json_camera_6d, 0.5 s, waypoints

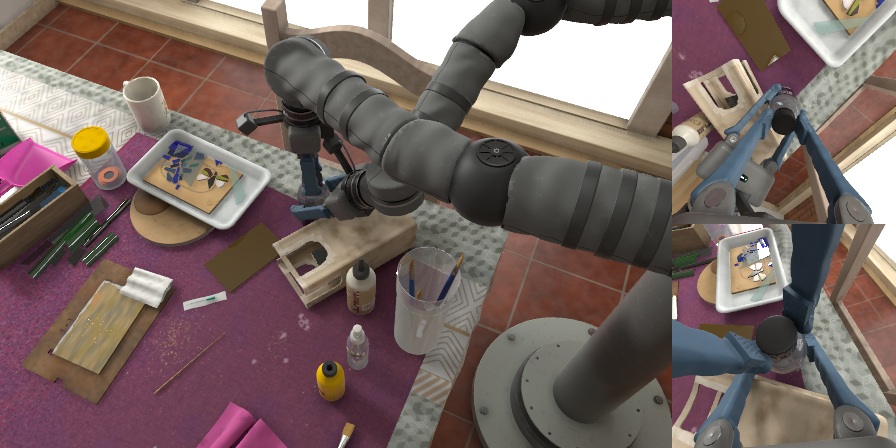R -45 -46 1084, -55 6 84, 58 -69 43, 58. L -43 -83 1023, 4 56 83, -1 -83 56, 35. Camera 1699, -4 -55 -83
{"right": {"position": [-0.045, -0.046, 1.084], "rotation": [-0.602, -0.721, -0.343, 0.582, -0.690, 0.430], "gripper": 0.058}, "left": {"position": [-0.043, -0.083, 1.023], "rotation": [-0.999, 0.030, 0.028, -0.009, -0.830, 0.557], "gripper": 0.035}}

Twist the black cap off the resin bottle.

{"right": {"position": [-0.045, -0.047, 1.084], "rotation": [-0.594, -0.731, -0.336, 0.598, -0.681, 0.423], "gripper": 0.049}, "left": {"position": [-0.043, -0.084, 1.022], "rotation": [-0.482, 0.740, -0.469, -0.875, -0.382, 0.296], "gripper": 0.000}}
